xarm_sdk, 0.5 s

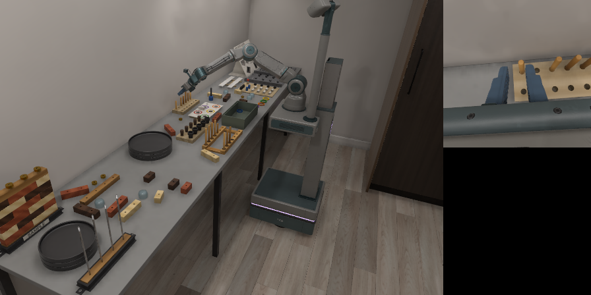R 810 233 157, 70 0 -71, -1 -100 0, 22. Base. Camera -291 2146 980, 33 -80 -50, -92 -39 3
arm.set_servo_cartesian([810.2, 233.2, 157.5, -179.8, -44.6, -0.6])
arm.set_gripper_position(170)
base.move(0.0, 0.0, 0.0)

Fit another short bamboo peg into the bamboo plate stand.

arm.set_servo_cartesian([823.4, 224.9, 158.5, -179.8, -44.9, -0.7])
